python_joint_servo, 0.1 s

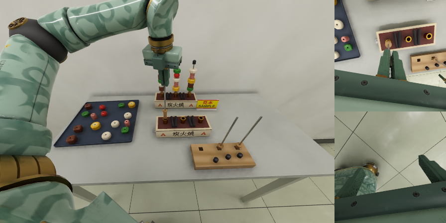R joints 19 63 -43 94 77 -71 44, 368 -434 597, 0 0 -100, 0 -100 0, 110. L joints 130 48 -95 105 -119 119 27, 512 240 1080, 19 4 -98, 19 -98 0, 5. Torso joints 237. Base. Head 30 42. Camera 183 42 1278, 64 37 -67, 50 -87 0
right.servo_j([0.331, 1.105, -0.745, 1.633, 1.336, -1.247, 0.769])
right.gripper.move(0.110)
left.servo_j([2.276, 0.844, -1.654, 1.832, -2.072, 2.083, 0.464])
left.gripper.move(0.005)
torso.move(0.237)
base.move(0.000, 0.000, 0.000)
head.move(0.521, 0.732)

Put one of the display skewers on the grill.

left.servo_j([2.259, 0.850, -1.653, 1.847, -2.077, 2.068, 0.481])
left.gripper.move(0.000)
